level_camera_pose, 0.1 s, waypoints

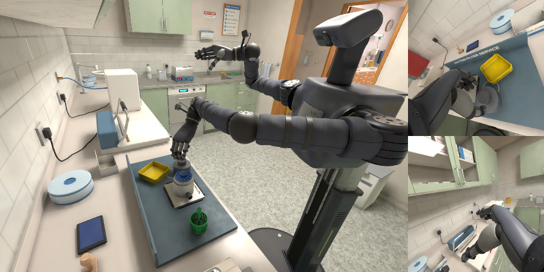R 3 86 926, -79 51 -33, -57 -43 71, 96, tips 15 -12 123, 21 106 124, 4 106 125, -13 107 122, -28 104 102. L -82 442 687, 0 100 -1, 54 0 84, 53, tips 15 -12 124, 21 -82 125, 4 -78 125, -12 -79 122, -28 -83 109. Camera 550, 2 46 89, 100 -4 0
R501522482421551467443457571096t500500500i500500500m500500500r500500500l500500500 L479611422500600499554500584053t500500500i500500500m500500500r500500500l500500500

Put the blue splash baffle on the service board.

R501521481 L479611422499600500553500584063t500521499i495479499m502535460r501536468l506539484
